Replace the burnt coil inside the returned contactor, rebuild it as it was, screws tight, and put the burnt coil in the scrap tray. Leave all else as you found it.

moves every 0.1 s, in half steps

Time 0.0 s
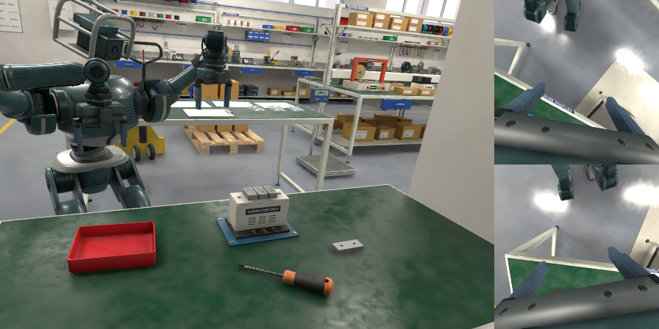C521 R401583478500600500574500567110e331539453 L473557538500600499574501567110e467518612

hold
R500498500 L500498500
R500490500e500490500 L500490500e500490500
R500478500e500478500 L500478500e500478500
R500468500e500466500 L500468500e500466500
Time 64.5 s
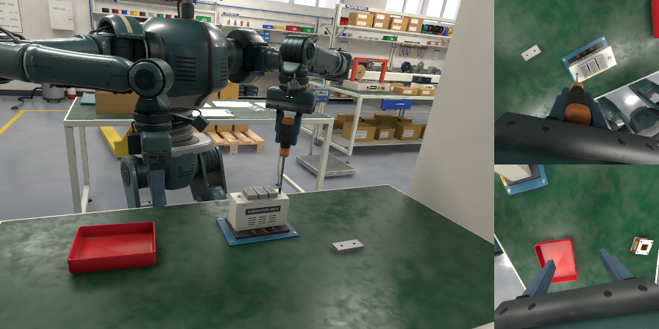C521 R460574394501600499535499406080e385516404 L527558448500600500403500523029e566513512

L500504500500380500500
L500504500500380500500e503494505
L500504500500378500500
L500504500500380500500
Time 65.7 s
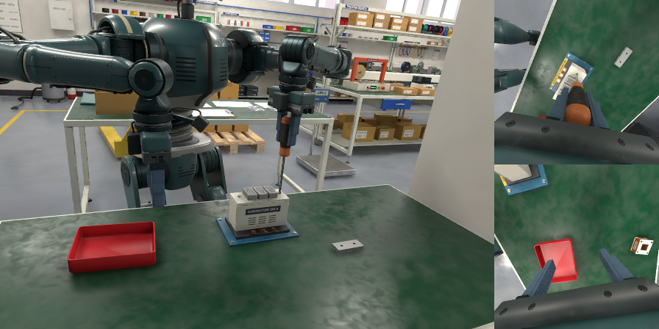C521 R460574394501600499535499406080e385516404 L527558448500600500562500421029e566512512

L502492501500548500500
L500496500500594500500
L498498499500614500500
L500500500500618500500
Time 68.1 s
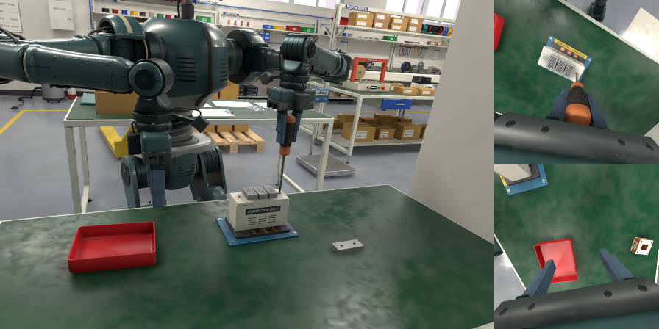C521 R460574394501600499535499406080e385516404 L527557448500600499583501555029e566515512

L500508500500454500500
L500504500500408500500
L500504500500386500500
L500504500500382500500
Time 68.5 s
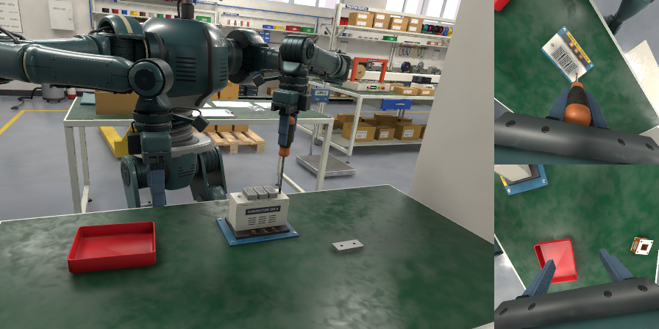C521 R460574394501600499535499406080e385516404 L527558448500600499542501591029e566515512

L500504500500380500500e502496501
L500504500500380500500
L500504500499380502500
L500504500499378502500
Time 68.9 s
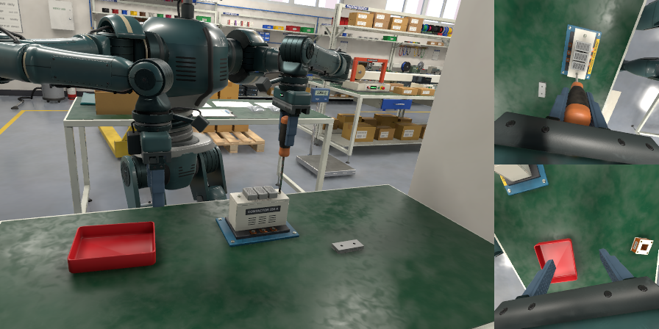C521 R460574394501600499535499406080e385516404 L527558448500600499457501590029e566514512

L500504500500380500500
L500504500500382500500
L500504500500380500500
L500504500500378500500
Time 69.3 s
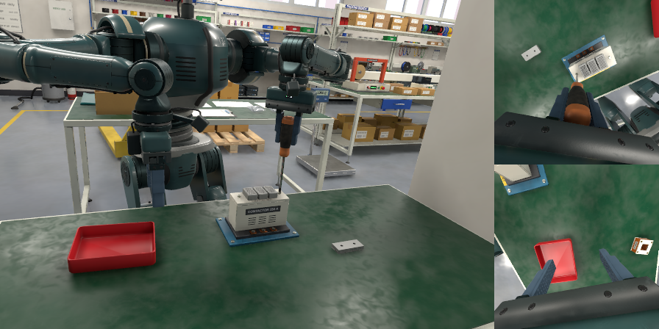C521 R460574394501600499535499406080e385516404 L527558448500600500406500535029e566514512

L500504500500378500500
L500504500500378500500e501496503
L500504500498380499500
L500504500498380499500
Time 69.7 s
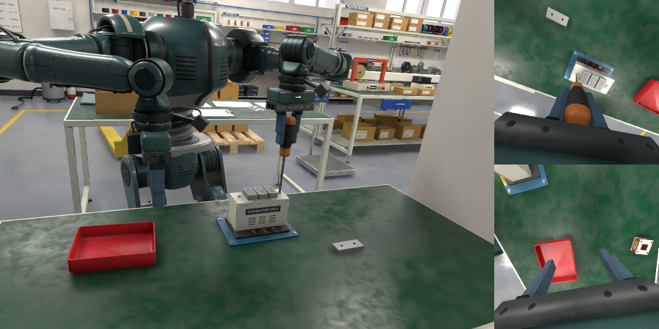C521 R460574394501600499535499406080e385516404 L527558448500600500420500440029e566514512

L500504500500378500500
L501504498500380500500
L501504498500380500500
L500504500500378500500
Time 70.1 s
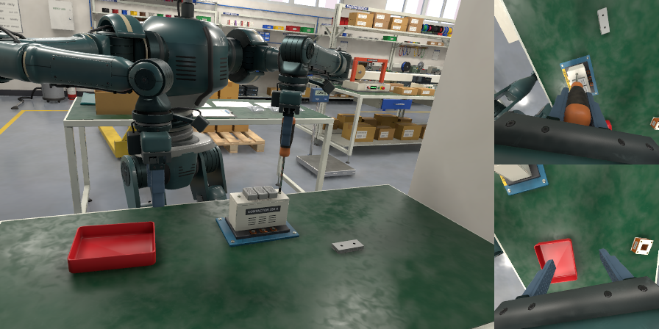C521 R460574394501600499535499406080e385516405 L527558448500600500496500400029e566514512

Re498500499 L502504501500378500500e501494503
L502504501500390500500
L500498500500432500500
L500492500500486500500
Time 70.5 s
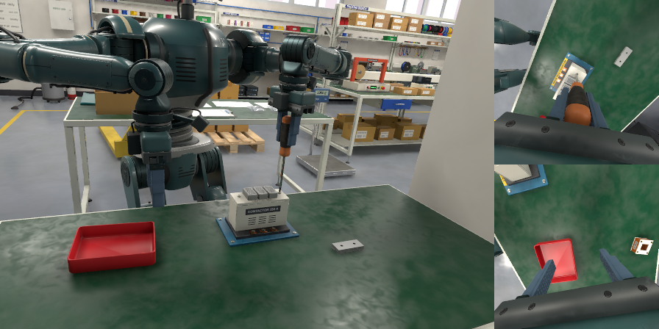C521 R460574394501600499535499406080e385516404 L527558448499600500563500423029e566513512

L500492500500548500500
L500496500500594500500
L500498500500612500500
L500498500500618500500
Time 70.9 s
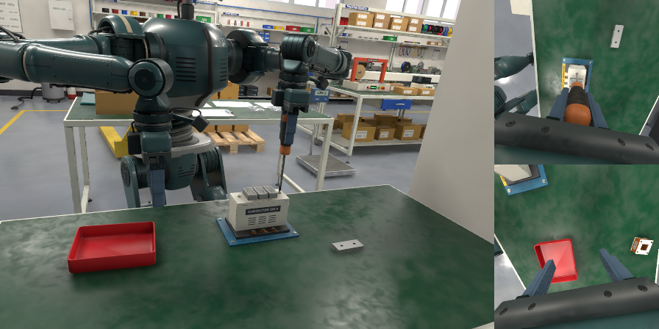C521 R460574394501600499535499406080e385516404 L527557448500600500512500401029e566513512

L500500500498618499500
L500500500498616499500
L500500500500616500500
L500500500500616500500
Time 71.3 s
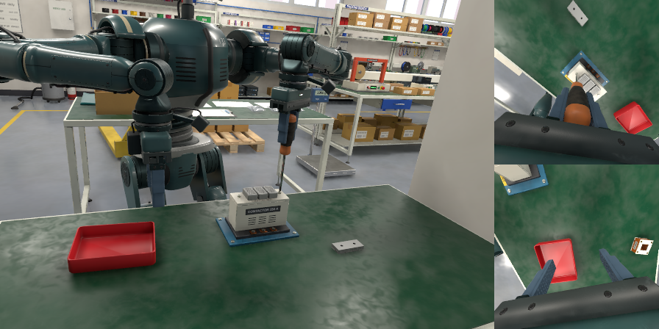C521 R460574394501600499535499406080e385516404 L527557448500600500431500428029e566513512

L500500500500618500500
L500500500500616500500
L500500500500618500500
L500500500500616500500
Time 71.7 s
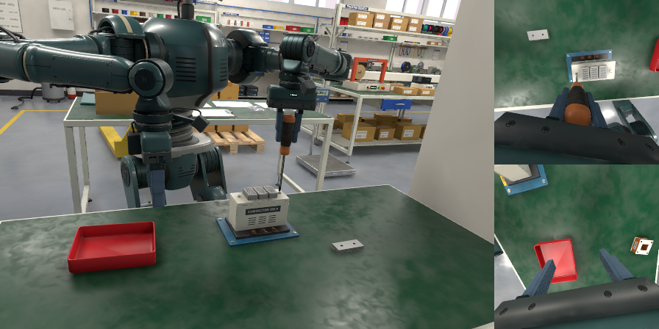C521 R460574394501600499535499406080e385516404 L527557448500600499400500507029e566514512

L500500500500618500500
L500500500500608500500
L500498500500570500500
hold
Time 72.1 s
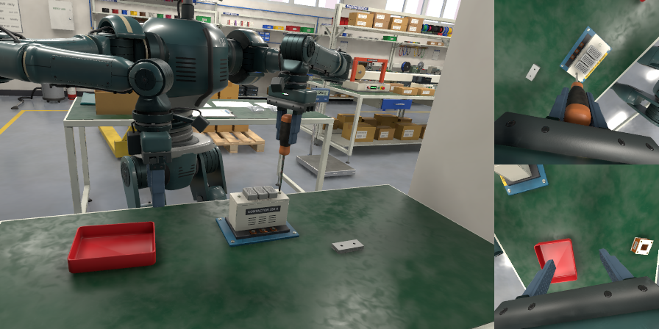C521 R460574394501600499535499406080e385516404 L527557448500600499430500572029e566514512

hold
L500500500500500500500
hold
L500500500500508500500
L500500500500548500500
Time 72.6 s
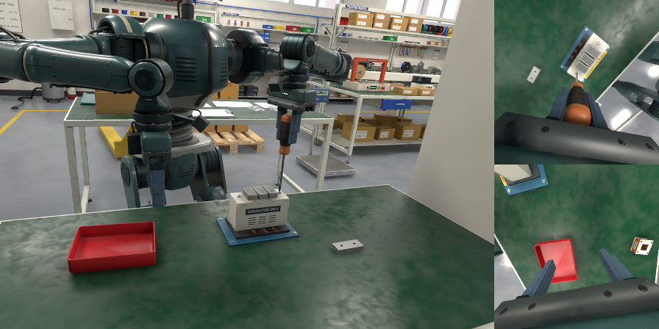C521 R460574394501600499535499406080e385516404 L527557448500600499434500575029e566514512

L500500500500592500500
L500500500500612500500
L500500500500616500500
L500498500500616500500
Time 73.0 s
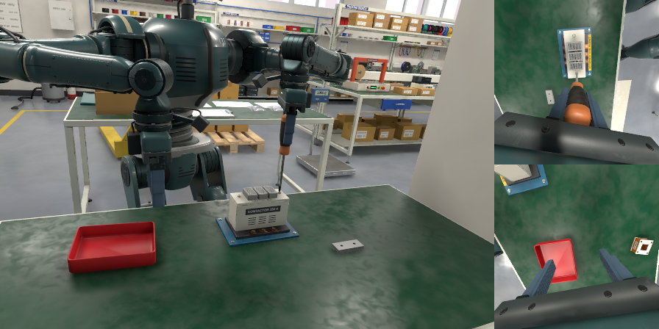C521 R460574394501600499535499406080e385516404 L527557448500600499504501600029e566515512

L500498500500616500500
L500500500500618500500
L500502500500608500500
L500506500500568500500
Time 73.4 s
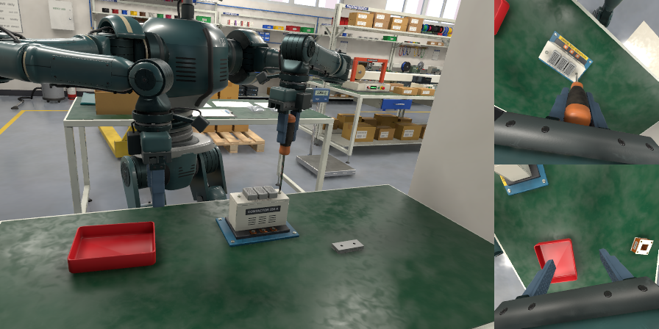C521 R460574394501600499535499406080e385516404 L527557448500600500571501570029e566515512

L500510500500518500500
L500508500500456500500
L500504500500408500500
L500504500500386500500
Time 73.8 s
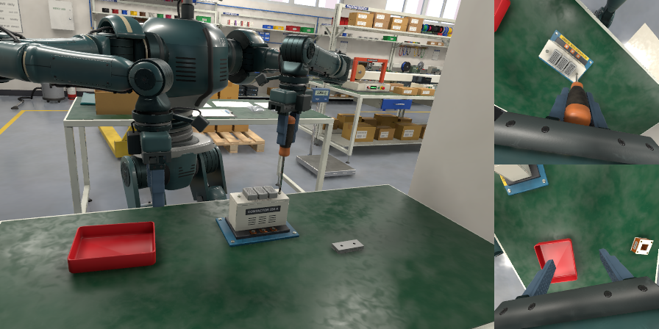C521 R460574394501600499535499406080e385516404 L527558448500600499561501579029e566516512

L500504500500380500500
L500504500500378500500
L500504500500380500500
L500504500500380500500e502494501
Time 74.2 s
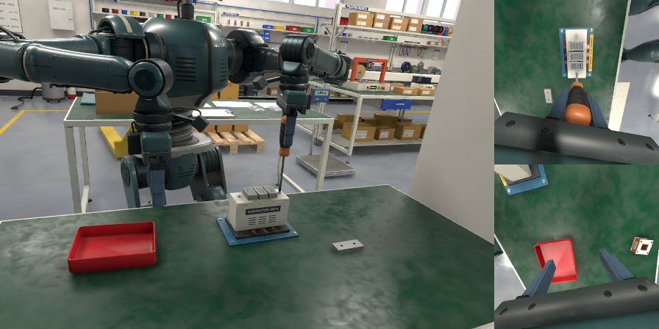C521 R460574394501600499535499406080e385516404 L527558448500600499477501597029e566516512

L500504500500382500500
L500504500500378500500
L500504500500380500500
L500504500500382500500
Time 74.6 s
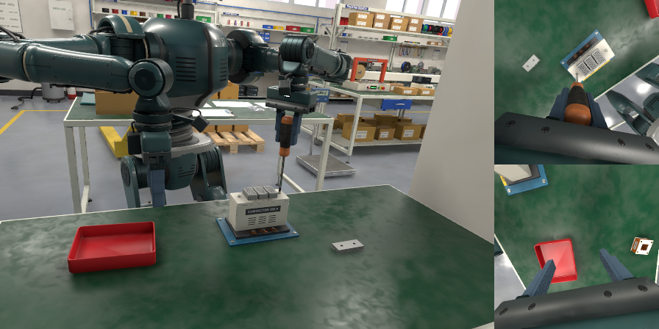C521 R460574394501600499535499406080e385516404 L527558448500600500410500544029e566515512

L500504500498380499500
L500504500498378499500
L500504500500380500500
L500504500500380500500
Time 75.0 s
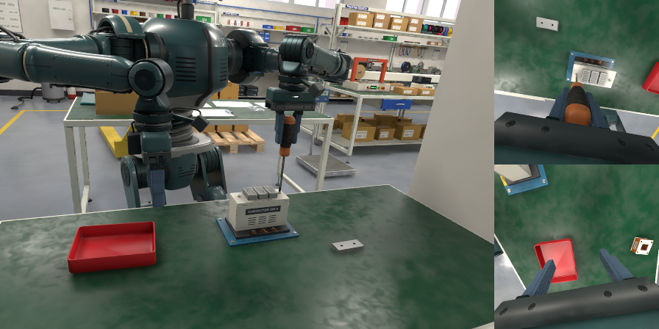C521 R460574394501600499535499406080e385516404 L527558448500600500409500459029e566515511

L500504500500380500500
L500504500500380500500
L500504500500380500500
L500504500500380500500
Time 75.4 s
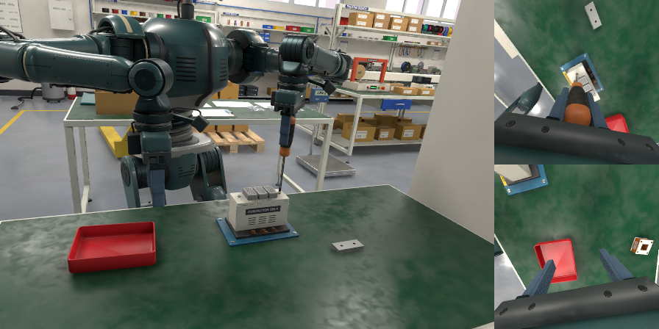C521 R460574394501600499535499406080e385516404 L527558448500600500464500407029e566515511

L500504500500380500500
L502504501500380500500
L502504501500388500500
L502498501500432500500
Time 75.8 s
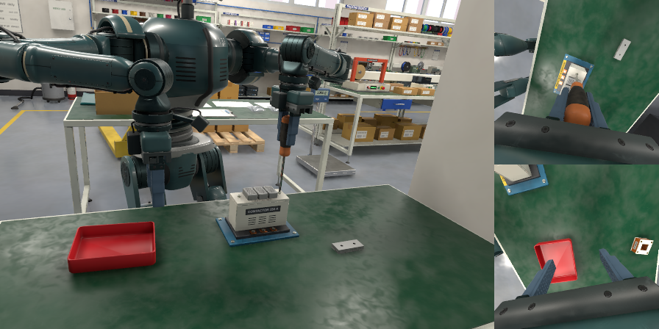C521 R460574394501600499535499406080e385516404 L527558448500600500556500417029e566515512

L500492500500488500500
L500492500500548500500
L500496500500592500500
L500498500500612500500
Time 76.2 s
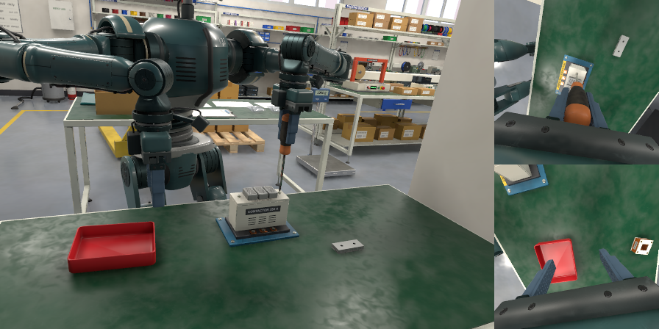C521 R460574394501600499535499406080e385516404 L527557448499600500533500405029e566514512

L500500500500618500500
L500500500500618500500
L500500500498616499500
L500498500498618499500
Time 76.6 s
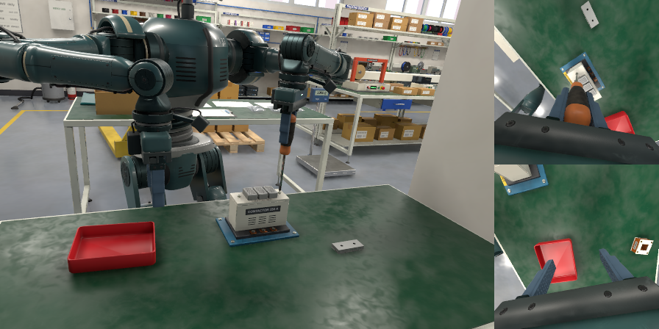C521 R460574394501600499535499406080e385516404 L527557448500600500448500415029e566515512

L500498500500616500500
L500500500500616500500
L500500500500618500500
L500500500500618500500
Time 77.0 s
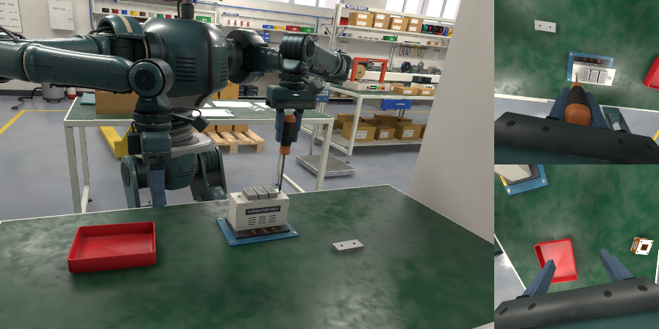C521 R460574394501600499535499406080e385516404 L527557448500600499401500486029e566515512

L500500500500616500500
L500500500500616500500
L500498500500618500500
L500498500500618500500
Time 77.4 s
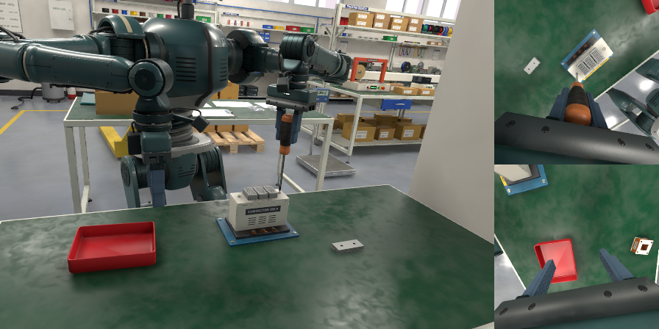C521 R460574394501600499535499406080e385516404 L527556448500600499419500559029e566515512

L500500500500616500500
L500500500500618500500
L500500500500616500500
L500500500500616500500
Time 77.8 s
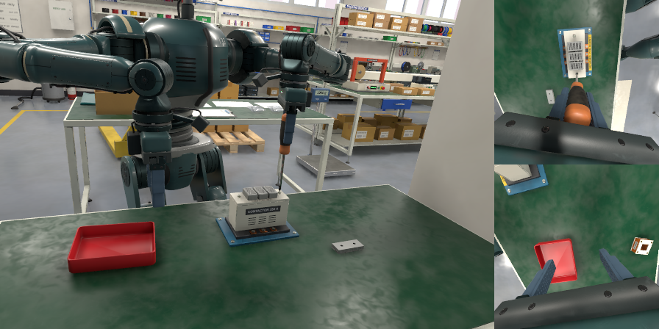C521 R460574394501600499535499406080e385516404 L527556448500600499504501600029e566515512

L500500500500616500500
L500500500500616500500
L500502500500610500500
L500508500500570500500
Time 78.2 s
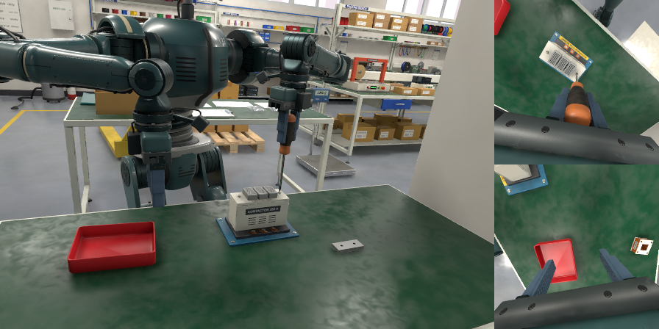C521 R460574394501600499535499406080e385516404 L527557448499600499578501563029e566516512

L500510500501518498500
L500506500501456498500
L500504500500412500500
L500504500500390500500
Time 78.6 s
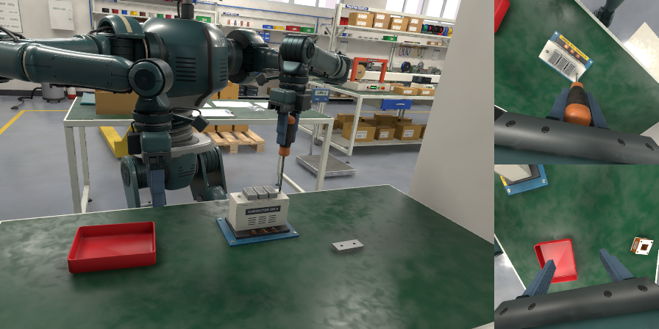C521 R460574394501600499535499406080e385516404 L527558448500600499563501578029e566516512

L500504500500386500500
L500504500500386500500
L500504500500386500500
L500504500500386500500
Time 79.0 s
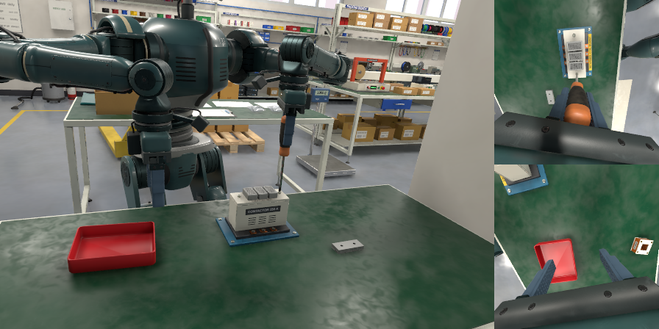C521 R460574394501600499535499406080e385516404 L527558448500600499483501599029e566516512

L500504500499388502500e503494503
L500504500499386502500
L500504500500386500500
L500504500500384500500
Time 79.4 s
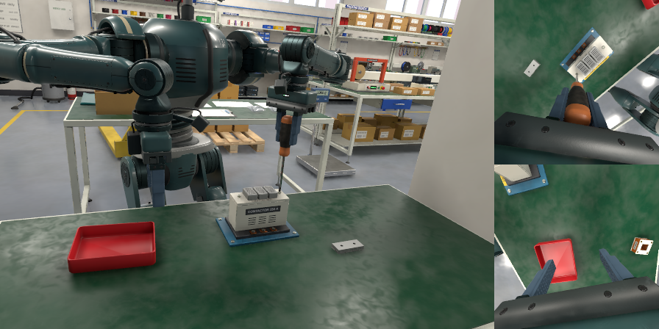C521 R460574394501600499535499406080e385516404 L527558448500600499416500554029e566515512

L500504500500386500500
L500504500500386500500
L500504500500386500500
L500504500500386500500
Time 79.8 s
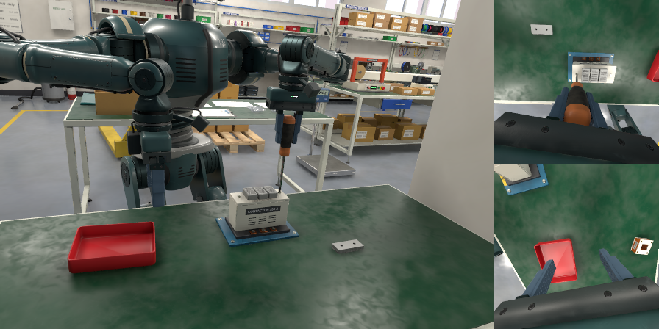C521 R460574394501600499535499406080e385516404 L527558448500600500404500474029e566515512

L500504500500394500500
L500504500500432500500
hold
hold
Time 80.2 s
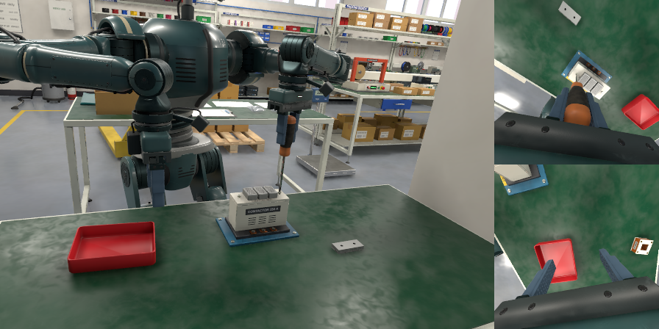C521 R460574394501600499535499406080e385516404 L527558448500600500428500430029e566515512

hold
L501490498
R502500501 L502478501
R511502512 L512478510
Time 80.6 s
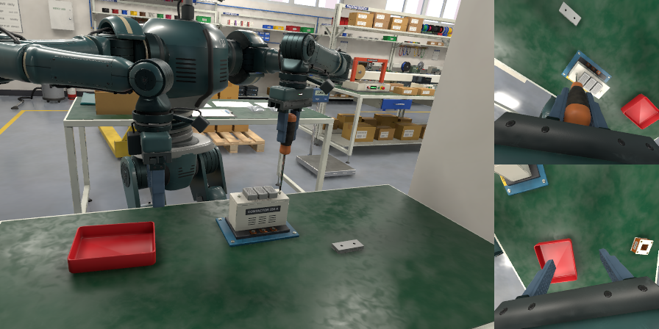C521 R460574394501600499535499406080e385516404 L527556448500600500429500430029e566514511

R524504524 L523486526
R546506546 L544488547
R568506565 L561484565e536480580
R579506575 L572482577e535476595
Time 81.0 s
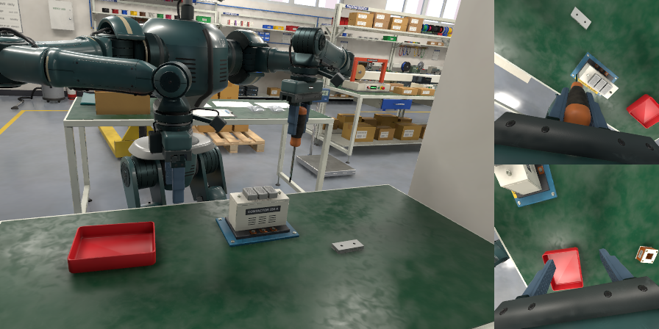C521 R467575401501600499535499406080e394517402 L534553455500600500429500430029e571512523

R582508580 L577480583e530484604
R580510580 L575482580
R582508580 L575480580
R582508578 L572482577
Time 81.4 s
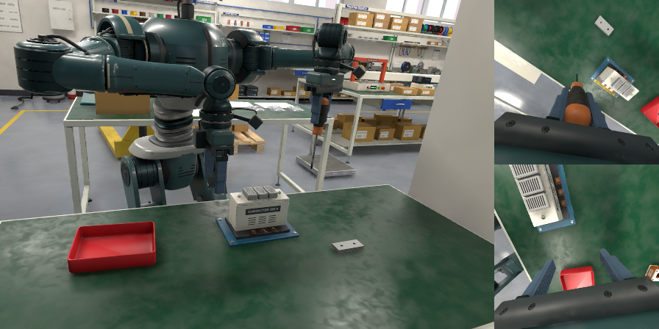C521 R488577420501600499535499406080e416519399 L553548475500600499429500430029e577510545

R580508578 L568484572
R579508577 L550488554
R572506571 L530492532
R553506552 L514496515
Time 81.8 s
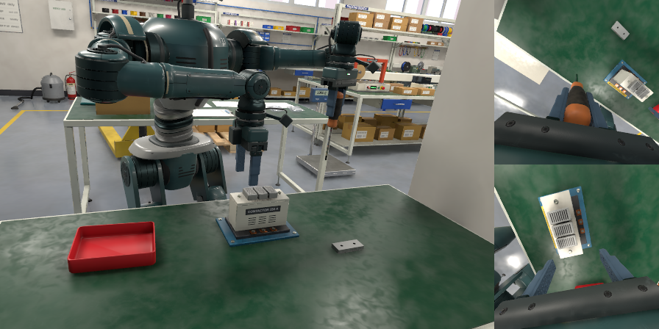C521 R505579437501600499535499406080e438521404 L564545487500600499429499430029e577510558

R533504534
R515502513
hold
hold
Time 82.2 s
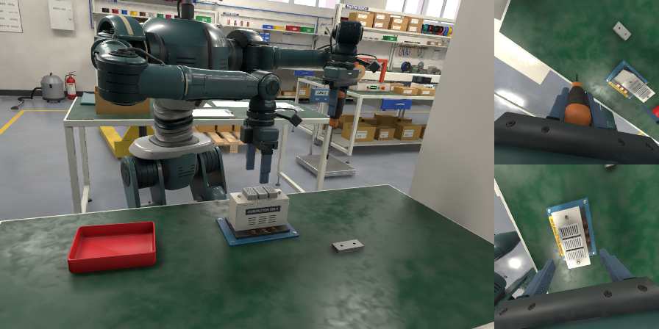C521 R510579441501600499535499406080e444521406 L565545487500600500429500430029e577510559

hold
hold
R497516503
R496532505501500503500
R497546503
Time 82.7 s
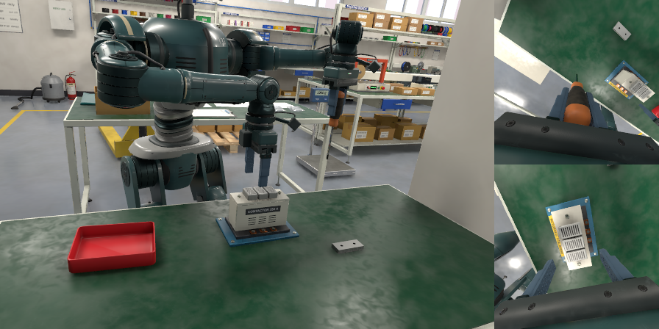C521 R509583441500600499535499406080e444523406 L565545487500600500429500430029e577510559

R497552501502500501500
R497556501
R500554500
R500542500
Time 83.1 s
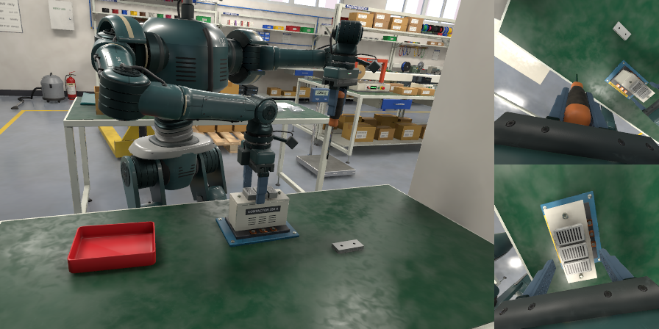C521 R509593442500600500535500406080e444529407 L565545487500600500429500430029e577510559

R500528500500500500500
R500512500
hold
hold
R500500500500500500473
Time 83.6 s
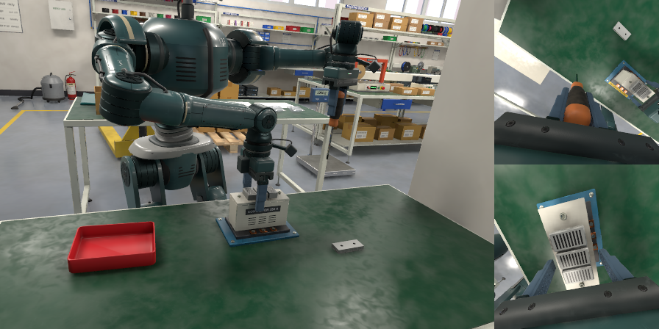C521 R509598442500600500535500406080e444531407 L565545487500600500429500430029e577510559

hold
hold
hold
hold
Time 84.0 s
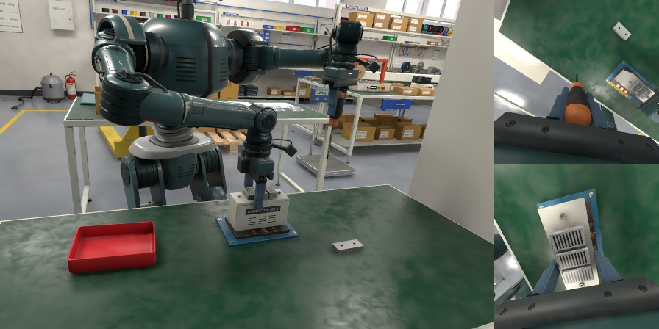C521 R509598442500600500535500406060e444531407 L565545487500600500429500430029e577510559

hold
hold
R500500500500500500492
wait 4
R500488500
R500474500
R500452500
